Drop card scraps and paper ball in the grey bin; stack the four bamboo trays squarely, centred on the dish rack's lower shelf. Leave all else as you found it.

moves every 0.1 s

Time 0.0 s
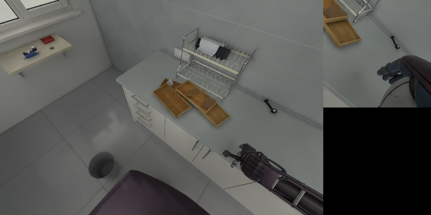C555 R581653290500600500565500576081t513490603i518589604m503590605r489590602l476588586e601583220 E540555

R499500500
hold
R502499500499499499500
R507498501496498498500e501499498
R513496501494496497500e501500496
R518495500492494496500e501500495
R522493499490492496500e502498494
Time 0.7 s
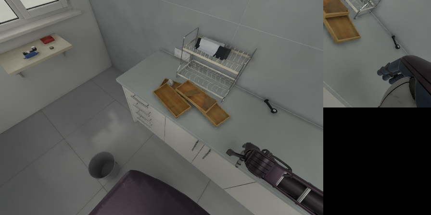C555 R586652290503600493561503579081t513490603i518589604m503590605r489590602l476588586e602583219 E540555

R527491499488490496500e502497493
R530488498487488497500e502497492
R532485497487486498500e502498491
R533483495487484500500e502498490
R533481495489482501500e502497489
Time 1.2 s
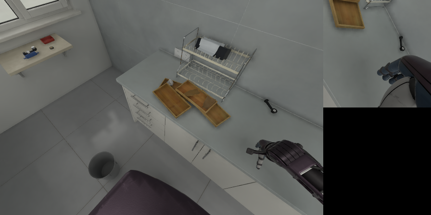C555 R601646288510596474544519588081t513490603i518589604m503590605r489590602l476588586e603582215 E540555

R534478494491481502500e502496489
R534475494494479503500e502497488
R532474494496478503500e502496488
R531473494499478503500e502496489
R528473494502479502500e502495489
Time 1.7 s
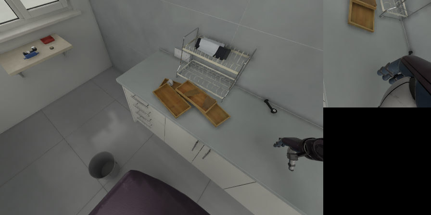C555 R617635285515594470511529595081t513490603i518589604m503590605r489590602l476588586e603580210 E540555

R526474495505480502500e502496489
R523475495506481501500e502496490
R520477496506484500500e501497492
R516480496506487499500e501497493
R512484497506490498500e501498495
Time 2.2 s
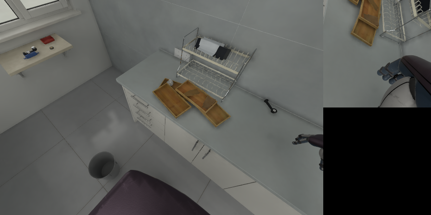C555 R629623283521596484483520596081t513490603i518589604m503590605r489590602l476588586e604578206 E540555

R508489498504493498500
R504494499502496499500
hold
hold
hold
hold
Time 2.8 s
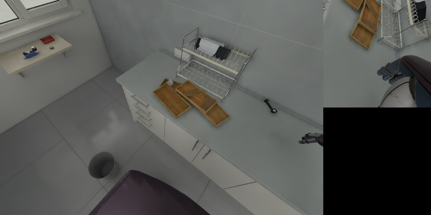C555 R632621283523597489476517596081t513490603i518589604m503590605r489590602l476588586e604578205 E540555

hold
R497499500
hold
R497499500
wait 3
B501500502
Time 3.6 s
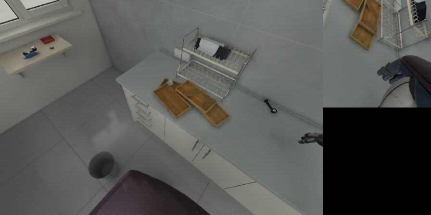C555 R631620283523597489476517596081t513490603i518589604m503590605r489590602l476588586e604578205 E540555

B505501510
B512502523
B519504538
B526505551
B531507562
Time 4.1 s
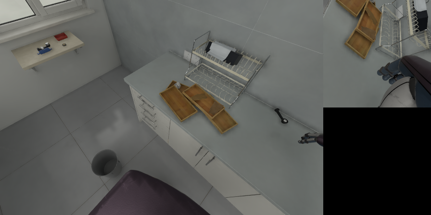C555 R631620283523597489476516596081t513490603i518589604m503590605r489590602l476588586e605578206 E540555

B536508569
B539509576
B540509579
B540509581
B539509579
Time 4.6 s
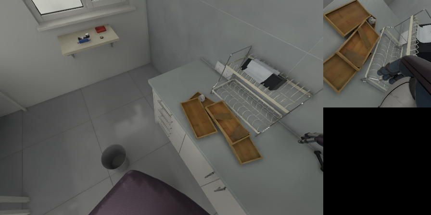C555 R631620283523597489476517596081t513490603i518589604m503590605r489590602l476588586e604578205 E540555

B537509573
B533508565
B528506555
B521504542
B515503529
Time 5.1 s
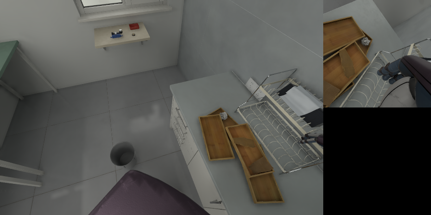C555 R631620282523597489476517596081t513490603i518589604m503590605r489590602l476588586e604578203 E540555

B508501515
hold
hold
hold
hold
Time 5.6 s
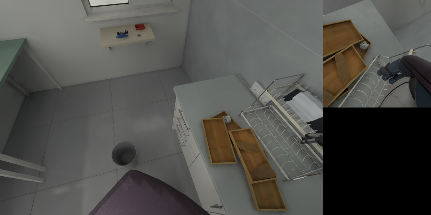C555 R631620283523597489476516596081t513490603i518589604m503590605r489590602l476588586e604578205 E540555

hold
R499500501
R499502500e500503499
R498507499e500508499
R498513499e500514499
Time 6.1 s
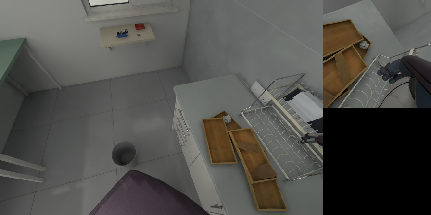C555 R631620283523597489476517596081t513490603i518589604m503590605r489590602l476588586e604578205 E540555

R499518500e500519499
R499523500e500523500
R499527500e499525500
R498527500e499524500
R498524500e500522500
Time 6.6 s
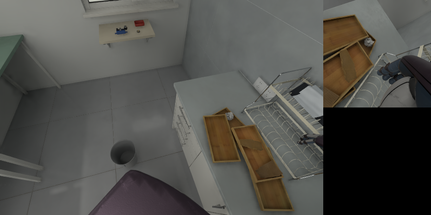C555 R631622282523597489476517596081t513490603i518589604m503590605r489590602l476588586e604579205 E540555

R498522501e500522500
R499520501e500522500
R499521500e500522500
R499521500e500522499
R498520500e500522499
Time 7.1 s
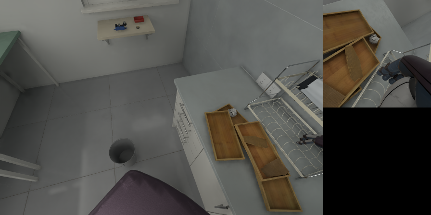C555 R631623283523597489476517596081t513490603i518589604m503590605r489590602l476588586e604579205 E540555

R498521500e500522499
R499521500e500522499
R499523500e500523500
R499521500e500522500
R498520500e500521499
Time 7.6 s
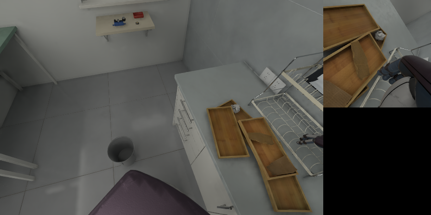C555 R631622283523597489476517596081t513490603i518589604m503590605r489590602l476588586e604579205 E540555

R498520500e500521499
R499521500e500522500
R499520500e500521500
R499520500e500521500
R499519500e500520500
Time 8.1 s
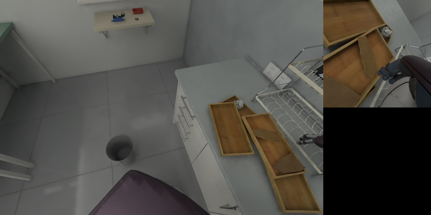C555 R631622283523597489476517596081t513490603i518589604m503590605r489590602l476588586e604579205 E540555

R499519500e500520500
R498520500e500520500
R498519500e501520499
R499519500e501521499
R499518500e501522500
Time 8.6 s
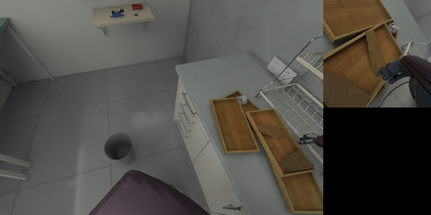C555 R631622283523597489476517596081t513490603i518589604m503590605r489590602l476588586e604578205 E540555

R499515500e501519500
R499509500e501511500
R499504500e500505500
hold
hold
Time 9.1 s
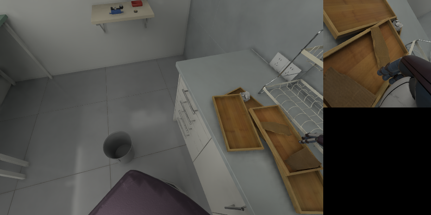C555 R631620283523597489476517596081t513490603i518589604m503590605r489590602l476588586e604578205 E540555

hold
hold
E492500
E471498
E438497
E403495
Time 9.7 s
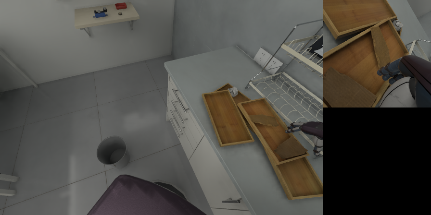C555 R623621300524597492463517591081t513490603i518589604m503590605r489590602l476588586e607578219 E532555

E376493
E360492
E360492
E374493
E402495
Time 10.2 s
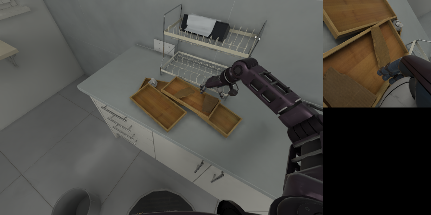C553 R552621363524597509414517548081t513490603i518589604m503590605r489590602l476588586e590579290 E493552

E440497
hold
hold
hold
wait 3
R499501500t500505501i500495501m500494500r500494500l500496502
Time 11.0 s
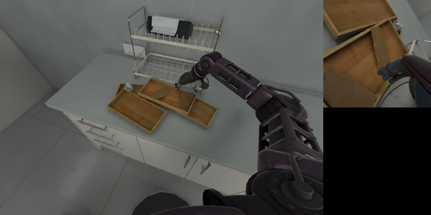C552 R531622369522597513408517534081t513490603i518589604m503590605r489590602l476588586e580579303 E484552

R498504502t500512501i500488501m500488500r500488500l500491504
R497505503t500512501i500487501m500488500r500488500
R497505503t500512500i500489500m500488500r500488500
R497505503t500503500i500499500m500499500r500494500l501495502
R497505503t500514500i500494500m500496500r500495500l501494502
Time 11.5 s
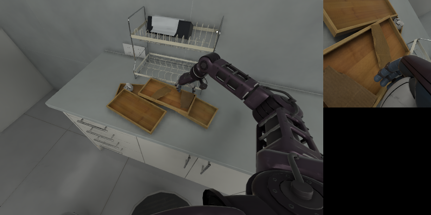C552 R530624371522597513408517534057t513504605i518574606m503575605r490574602l477578590e578580304 E484552

R497505503t500504500i500499500m500499500
R497504503t501515499i500492500m500494500r500498500l500497501
R497505503t500497500i500499500m500497500
R497505503
R498505502
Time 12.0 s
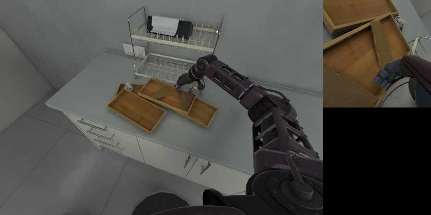C552 R529627373522597513408517534047t513511605i518570606m503571605r490571602l477573592e576581305 E484552

R498505502
R498507502
R498510502
R498513500
R500514499
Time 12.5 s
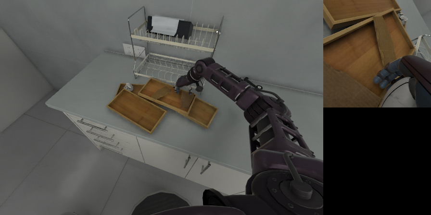C552 R529631374522597513408517534050t512508605i518571606m503571605r490571602l477573592e574583306 E484552

R503509497
R507504496
R508503497
R507501498i501498500
R505497498i501496500
